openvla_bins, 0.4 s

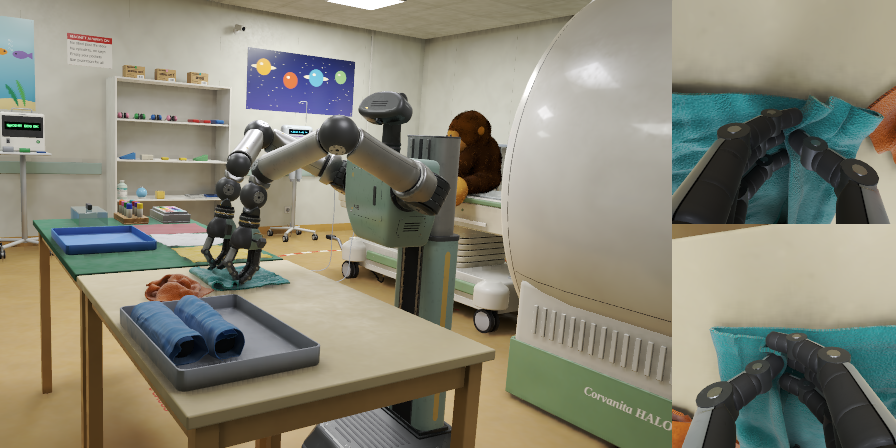R -365 124 1801, -17 98 6, 83 10 55, 1, tips 0 -9 144, 23 -6 144, 0 9 148, -23 1 145. L -269 151 1662, -17 98 8, -83 -10 -55, 2, tips 0 13 144, 23 6 143, 0 -7 147, -23 1 146. Base. Camera 1233, 5 -99 -15

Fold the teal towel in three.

131 128 129 130 129 127 51 128 104 134 128 154 131 128 148 131 128 149 131 130 128 129 128 128 125 49 128 148 133 128 102 131 128 109 131 128 108 130 128 128 128
